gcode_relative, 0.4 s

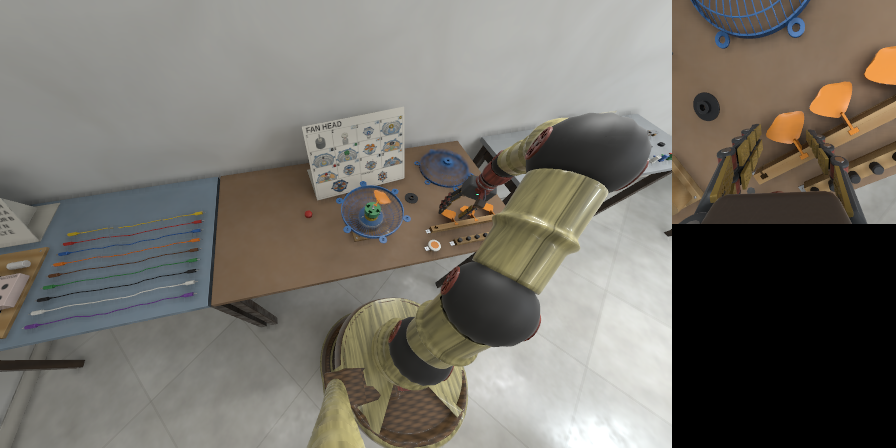R 476 -361 45, 8 13 -99, -47 -87 -15, 71. Base. Camera 43 177 792, 51 -8 -86, -15 -99 0

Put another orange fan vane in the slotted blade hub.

G91 G1 X-0.7 Y0.4 Z-16.1
